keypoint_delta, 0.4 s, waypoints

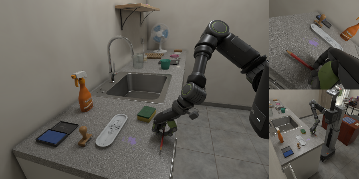R 94 435 491, 0 99 -12, -95 3 30, 0, tips 19 37 96, 22 56 95, 6 50 62, -12 47 56, -26 45 51. Camera 449, -2 41 91, 100 5 0

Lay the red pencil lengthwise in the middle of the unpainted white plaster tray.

R500495500505500498496500501t500501500i500498498m500500503r500500502l500500501
